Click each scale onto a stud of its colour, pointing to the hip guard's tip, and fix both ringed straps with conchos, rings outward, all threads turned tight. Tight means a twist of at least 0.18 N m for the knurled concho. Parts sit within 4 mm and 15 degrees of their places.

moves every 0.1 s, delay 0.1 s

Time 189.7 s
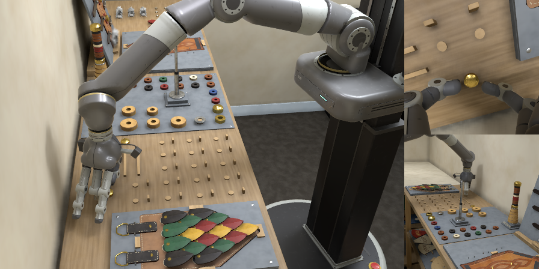C536 R437714474499600495478495403033t500471658i530625657m500527660r470624657e513593515

R500506500
hold
hold
hold
Rt500509500m500491500
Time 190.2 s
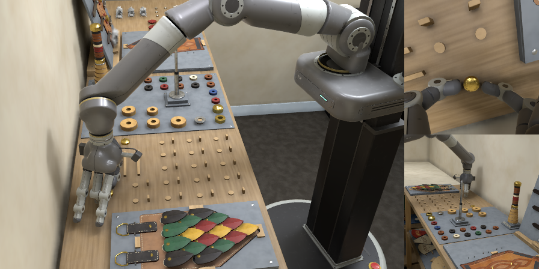C536 R437715474499600495478495403033t500471658i530625657m500527660r470624657e513594515

Rt500512500m500488500
R500500500t500501499m500499499
Rt500499499i500497503m500500499r500497503
Rt500500498i500495504m500498498r500495504
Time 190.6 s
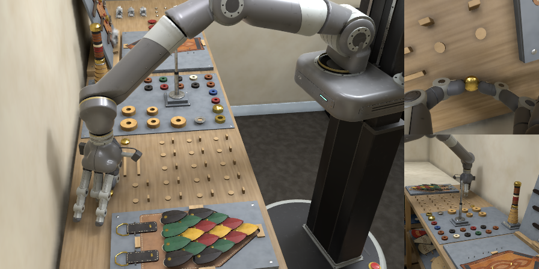C536 R437715474499600495478495403023t500476658i530625657m500522660r470624658e513594515

Rr500495504
Rt500503500i500502498m500497500r500503497
Rt500500501m500500501r500505496
Rt500501500i500501499m500498500r500502499
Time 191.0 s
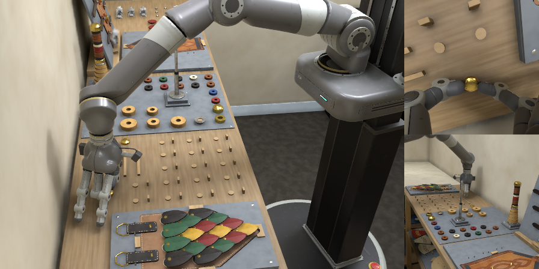C536 R437715474499600495478495403020t500477658i530623658m500520660r470623658e513594515

Ri500496504m500498499r500495504
Rt500502499i500494505m500497499r500496503
R500499500i500494505r500496503
R500498500i500497502r500496503
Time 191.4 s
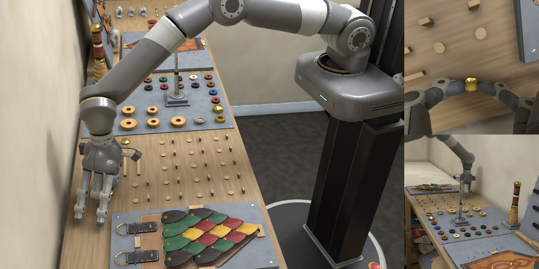C536 R437715474499600495478495403020t500477658i530618663m500520660r470619661e513594515

R500497500i500497502r500496503
R501490499
R502478498
R509472491
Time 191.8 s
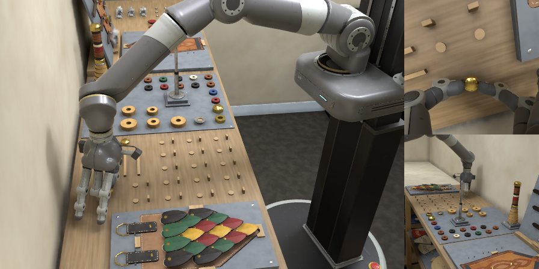C536 R437710473499600495478495403020t500477658i530616664m500520660r470616664e514591515

R520475480
R529485470
R532494466i500499501r500499501
R533499466
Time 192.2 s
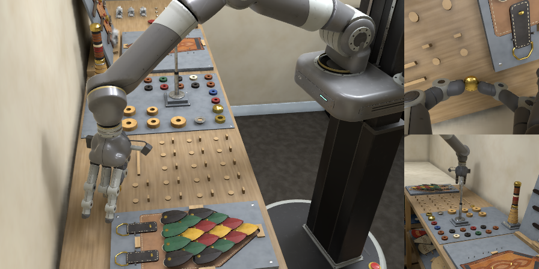C536 R448703462499600495478495403020t500477658i530615664m500520660r470616664e520582510

R533500466
R533500466
R532501467
R528504471
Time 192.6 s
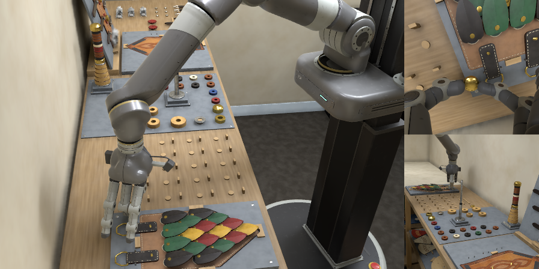C536 R463703447499600495478495403020t500477658i530615665m500520660r470615665e526578502

R522506477
R514505486
R506503495499499499500
hold
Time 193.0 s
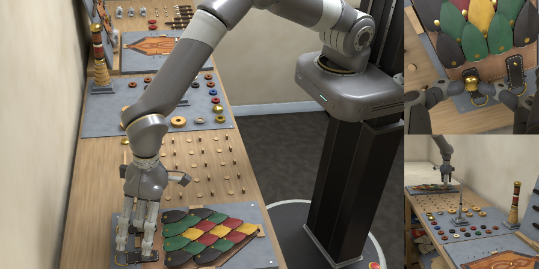C536 R470705440499600495479495402020t500477658i530615665m500520660r470615665e528578498

hold
hold
R501503499
R501506499
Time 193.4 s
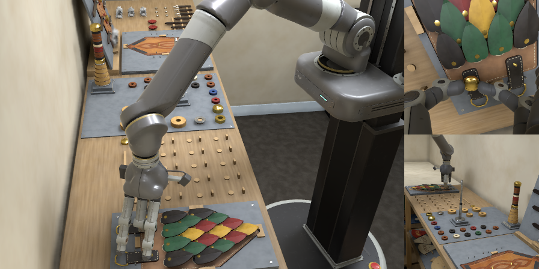C536 R469706440499600495479495402020t500477658i530615665m500520660r470615665e528578498

R500506500
R500504500500500501500
R500502500
hold
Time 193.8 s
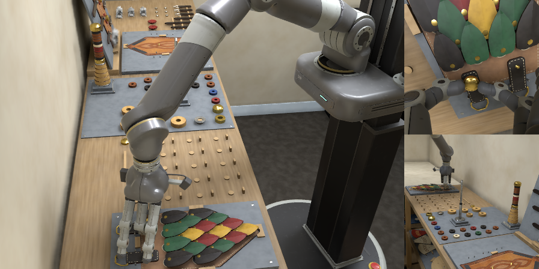C536 R470708440499600495479495402020t500477658i530615665m500520660r470615665e528579497

hold
R500501500
R501503500
R501504500
R500503500
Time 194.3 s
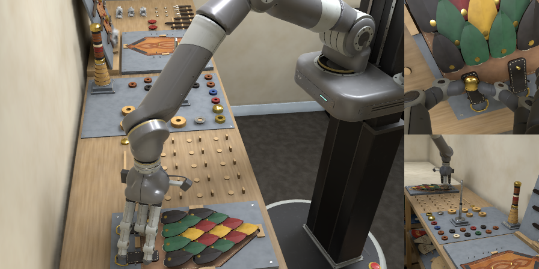C536 R470709440499600495479495402019t500477658i530615665m500519660r470615665e528580497

hold
R500501500
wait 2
Rt500501500m500499500
Rt500499500m500499500
Rt500498500m500502500
Rt500497500m500503500
Rt500496500m500505500
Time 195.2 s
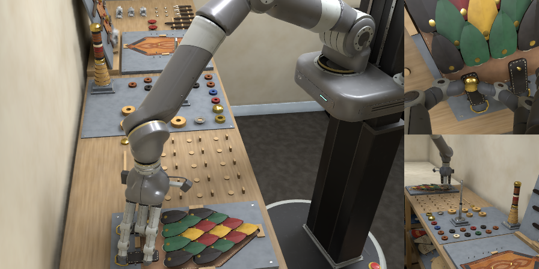C536 R470709440499600495479495402022t500476658i530615665m500521660r470615665e528580497

R500500500t500496500i500503498m500506500r500503498
Ri500506495r500506495
Rt500498500i500507494r500507494
Ri500506495r500506495
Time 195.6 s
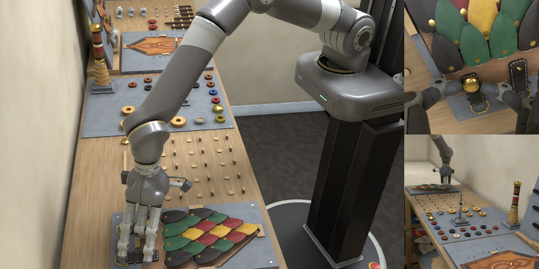C536 R470709440499600495479495402031t500472658i530619661m500526660r470620661e528580497

Ri500505496r500505496
R500497500
R500491500i500501499
R498486507500502500500
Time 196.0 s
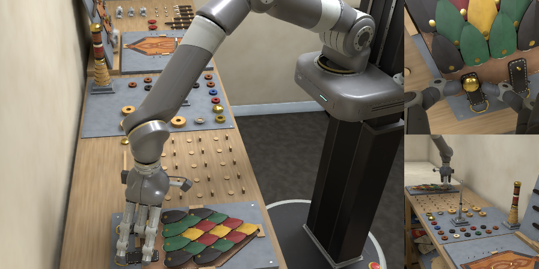C536 R470708440499600495479494402032t500472658i530624657m500527660r470625657e528579497

R494484520500504500500
R489488535500506500500
R485494546500507499500
R484499551500507499500
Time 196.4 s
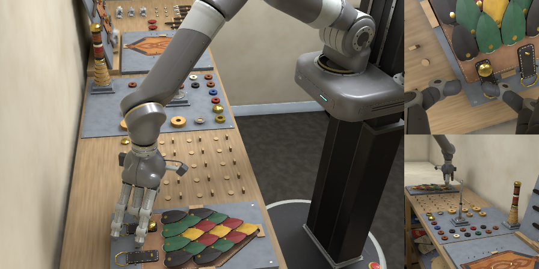C536 R465703453498600495471494404032t500471658i530624657m500527660r470625657e528573505

R484501552500507500500
R484500552500508500500
R483499553501509500500
R483500553501509500500
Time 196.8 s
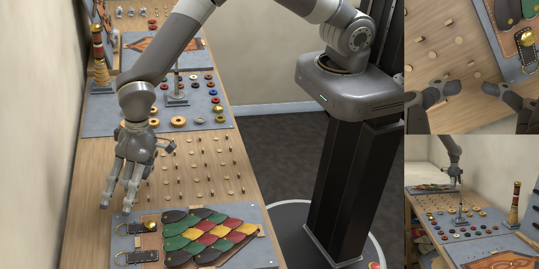C536 R458703476498600495460495409032t500471658i530624657m500527660r470625657e525569516

R483500552500509500500
R484500552500509500500
R484500553500508500500
R484500552500508500500
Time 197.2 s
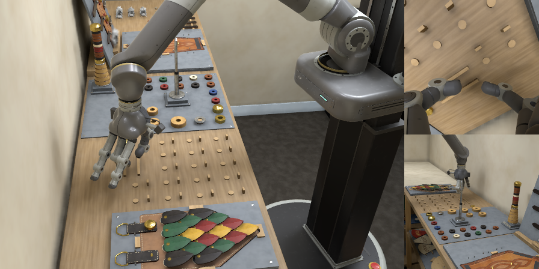C536 R451703499497600495448494415032t500471658i530624657m500527660r470625657e523568528

R483500552500508500500
R483500552500508500500
R483501553501508500500
R486504547501507500500
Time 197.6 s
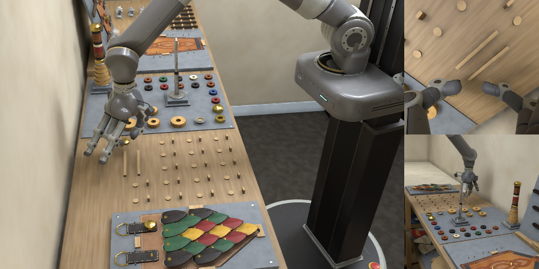C536 R443703523496600496438495422032t500471658i530624657m500527660r470625657e520570539

R489508536500506500500
R493508522500504500500
R496504510500502500500
hold
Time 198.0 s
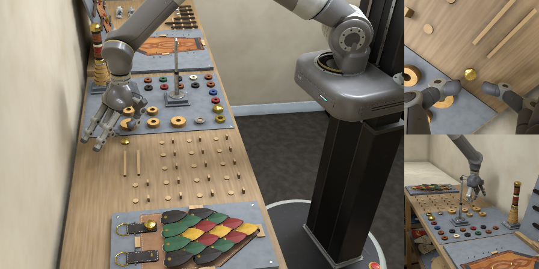C536 R440706534497600496433495426032t500471658i530624657m500527660r470625657e518574544

hold
hold
hold
R501510499
R502519499
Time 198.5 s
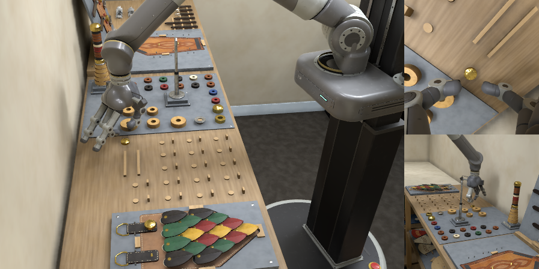C536 R440706534496600496433495426032t500471658i530624657m500527660r470625657e517574544

R501520500
R500515500
R500510500
R500506500
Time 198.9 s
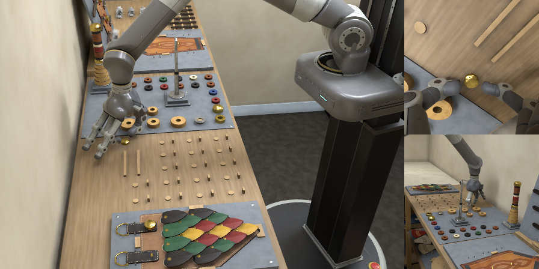C536 R440714533497600496433495426032t500471658i530624657m500527660r470625657e515579544

R500503500
hold
hold
Rt500504500m500496500
Rt500512500m500488500
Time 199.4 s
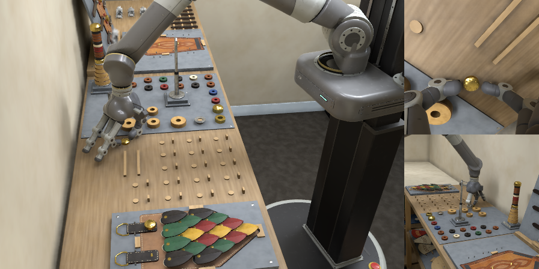C536 R440715533497600496433495426032t500472658i530624657m500527660r470625657e515579544

Rt500501500i500498502m500498499r500499501
Rt500501500i500500499m500498500r500500499
Rt500498499i500499500m500497499r500499500
Ri500497503m500496499r500498502
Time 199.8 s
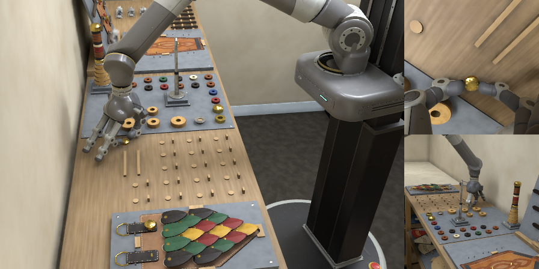C536 R440715533496600496433495426022t500476658i530623658m500521660r470623658e515579544

Rt500502500i500502499m500497500r500503497
Rt500505500m500500501
Rt500501500i500500499m500498500r500503497
Ri500497502m500497498r500501499
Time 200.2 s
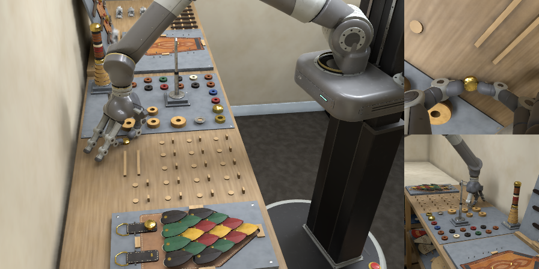C536 R440715533496600496433495426020t500477658i530625657m500520661r470621660e515579544

Ri500496503m500497498r500500499
R500500500i500495504r500499500
R501499500
R500497500t500501499i500495504m500498499
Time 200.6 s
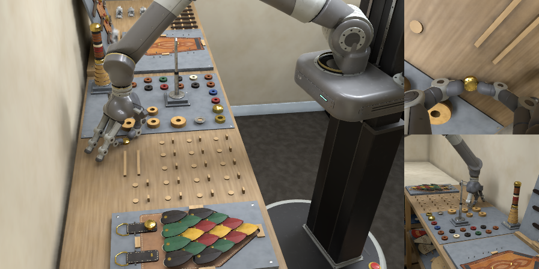C536 R440715533497600496433495426020t500476658i530619661m500519660r470615665e515579544

R500494499
R501483497
R503472492
R506472477
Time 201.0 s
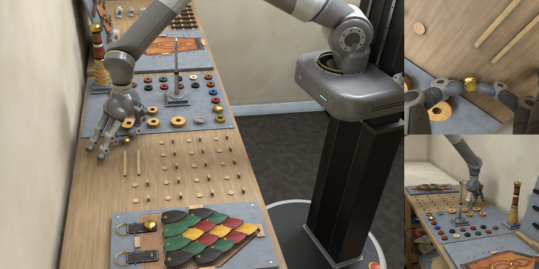C536 R441710532496600496433495426020t500475658i530616664m500519660r470614666e518574543

R511481462500499500500
R513491453500497500500
R513497451501496499500e506495471
R514500450500495499500e505498470
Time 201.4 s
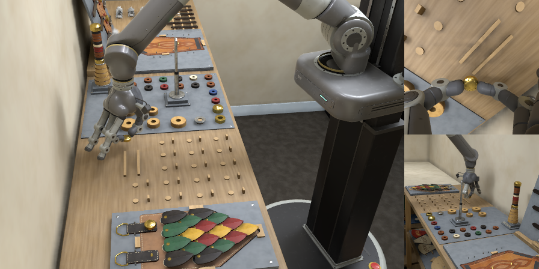C536 R445703516496600496435494424020t500475658i530615664m500519660r470614666e521569533

R514501450500494500500e505499474
R514500450500493500500
R514499450500493500500
R514500451500493500500
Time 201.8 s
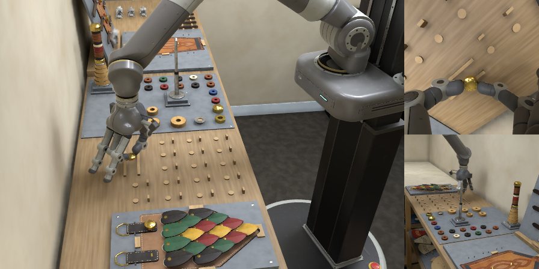C536 R451703494497600496443495418020t500475658i530615664m500519660r470614666e524569521

R514500451500492500500
R513500450499492500500
R514500450499492500500
R514500451500492500500
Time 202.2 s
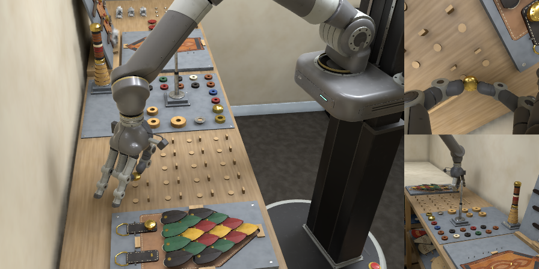C536 R457703472498600495452495412020t500475658i530615664m500519660r470614666e526571511

R514500451500493500500
R514500450500493500500
R514500450499492500500
R514500450499492501500
